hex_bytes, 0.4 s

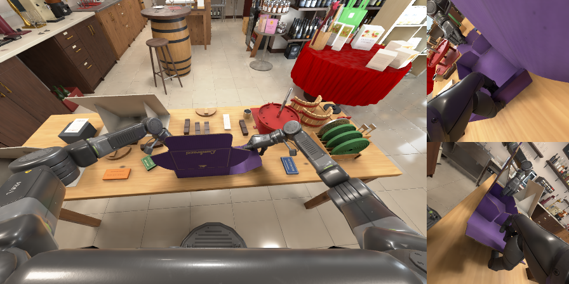R 192 611 405, -26 97 0, -97 -26 2, 26, tips 16 18 106, 16 75 107, 6 44 74, -10 40 66, -22 39 60. L -174 618 388, -12 99 2, -99 -12 8, 3, tips 18 -35 124, 22 -54 124, 8 -52 123, -10 -44 55, -22 -42 51. Base. Head 0 52. Camera 1463, 0 78 62, 100 0 0

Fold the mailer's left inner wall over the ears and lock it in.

82BA9A663800800800BB5800800800800800800800800800800800800800800800800800800800800800FED800800800800800800800800800800800800800800800800800800800800
